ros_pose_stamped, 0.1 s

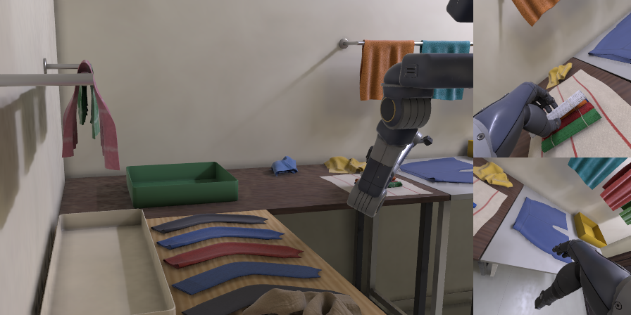R 346 -344 173, 0 0 -100, 95 -32 0, 96, tips 15 -12 123, 21 106 124, 4 106 125, -13 107 122, -28 104 102. L 539 -3 67, 38 -1 -93, -93 1 -38, 19, tips 15 -28 125, 22 -62 125, 3 -61 125, -12 -58 121, -28 -58 110. Base. Camera -1116 980 468, 95 -25 -19, -26 -97 0
right_pose: {position: {x: 0.3457, y: -0.3441, z: 0.1729}, orientation: {x: -0.814, y: -0.581, z: -0.001, w: 0.001}}
right_gripper: {position: 0.0960}
right_thumb: {thumb_x: 0.0149, thumb_y: -0.0120, thumb_z: 0.1231}
right_index: {index_x: 0.0211, index_y: 0.1057, index_z: 0.1242}
right_middle: {middle_x: 0.0039, middle_y: 0.1063, middle_z: 0.1253}
right_ring: {ring_x: -0.0125, ring_y: 0.1067, ring_z: 0.1216}
right_little: {little_x: -0.0282, little_y: 0.1044, little_z: 0.1022}
left_pose: {position: {x: 0.5391, y: -0.0026, z: 0.0669}, orientation: {x: -0.689, y: 0.699, z: -0.136, w: 0.134}}
left_gripper: {position: 0.0188}
left_thumb: {thumb_x: 0.0146, thumb_y: -0.0277, thumb_z: 0.1246}
left_index: {index_x: 0.0216, index_y: -0.0619, index_z: 0.1254}
left_middle: {middle_x: 0.0030, middle_y: -0.0611, middle_z: 0.1253}
left_ring: {ring_x: -0.0123, ring_y: -0.0579, ring_z: 0.1214}
left_little: {little_x: -0.0277, little_y: -0.0578, little_z: 0.1096}
base: {forward: 0.0000, left: 0.0000, turn_left: 0.000}

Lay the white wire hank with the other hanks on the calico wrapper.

right_pose: {position: {x: 0.3456, y: -0.3440, z: 0.1730}, orientation: {x: -0.814, y: -0.581, z: -0.001, w: 0.001}}
left_pose: {position: {x: 0.5392, y: -0.0023, z: 0.0658}, orientation: {x: -0.689, y: 0.700, z: -0.136, w: 0.134}}
left_gripper: {position: 0.0041}
left_thumb: {thumb_x: 0.0154, thumb_y: -0.0488, thumb_z: 0.1177}
left_index: {index_x: 0.0210, index_y: -0.0511, index_z: 0.1217}
left_middle: {middle_x: 0.0035, middle_y: -0.0553, middle_z: 0.1227}
left_ring: {ring_x: -0.0120, ring_y: -0.0550, ring_z: 0.1204}
left_little: {little_x: -0.0275, little_y: -0.0586, little_z: 0.1096}
base: {forward: 0.0001, left: 0.0001, turn_left: 0.000}
